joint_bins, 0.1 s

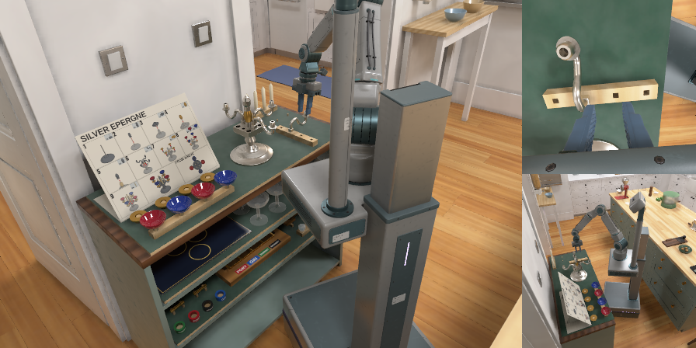R joints 33 33 33 111 -12 46 -109, 514 -26 130, -7 15 -99, -91 -41 0, 30. Torso joints 548. Base. Camera -857 610 839, 79 -25 -55, -34 -94 -7

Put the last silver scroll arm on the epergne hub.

123 134 126 122 126 129 132 70 128 128 128 128
